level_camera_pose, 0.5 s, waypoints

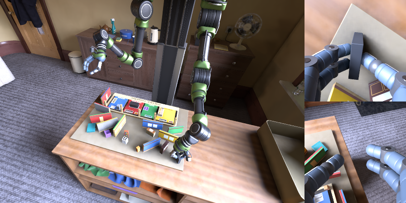R -362 492 790, -51 64 -57, -83 -20 52, 30, tips 0 -24 146, 12 23 147, -12 23 147. L 214 765 383, 5 100 1, -98 6 -20, 9, tips 0 14 145, 12 -12 147, -12 -12 147. Base. Camera 825, 6 68 73, 100 -8 0
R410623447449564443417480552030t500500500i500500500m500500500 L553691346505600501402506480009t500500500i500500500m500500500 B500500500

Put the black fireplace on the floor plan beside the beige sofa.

R410623448449564443417480552030 L554685346505600501402506480000t500490496i500509497m500508497
